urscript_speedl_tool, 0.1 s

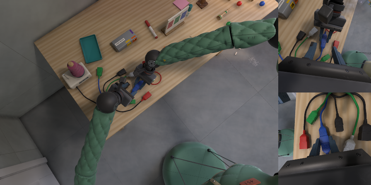R -3 978 256, -36 84 -41, -75 0 66, 28. L -45 876 210, 40 80 45, 75 0 -66, 51. Camera 1007, 0 98 21, 100 0 0

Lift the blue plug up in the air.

speedl(in_tool([0.051, -0.002, -0.107, 0.00, 0.00, 0.00]), a=5) # right
rq_move(255) # right
speedl(in_tool([0.000, 0.000, 0.000, 0.00, 0.00, 0.00]), a=5) # left
rq_move(138) # left
